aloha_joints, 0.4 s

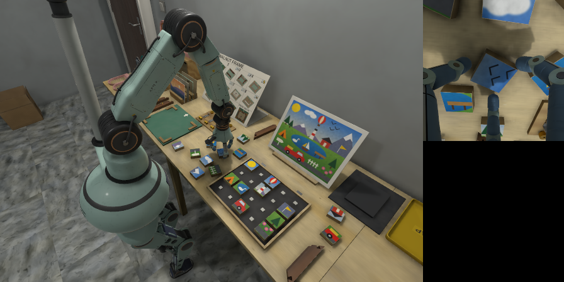R joints 1 34 124 1 15 -72, 383 -9 30, 0 0 -100, 34 94 0, 66, tips 0 -41 147, 36 20 147, -36 20 147. Torso joints 295. Base. Camera -41 -633 805, 37 63 -69, 85 -53 -4
[0.022, 0.588, 2.166, 0.013, 0.269, -1.253, 0.46, 0.000, -0.041, 0.147, 0.036, 0.020, 0.147, -0.036, 0.020, 0.147, 0.295, 0.000, 0.000, 0.000]

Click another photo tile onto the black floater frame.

[0.021, 0.588, 2.166, 0.013, 0.267, -1.252, 0.30, 0.000, -0.028, 0.147, 0.025, 0.014, 0.147, -0.025, 0.014, 0.147, 0.295, 0.000, 0.000, 0.000]
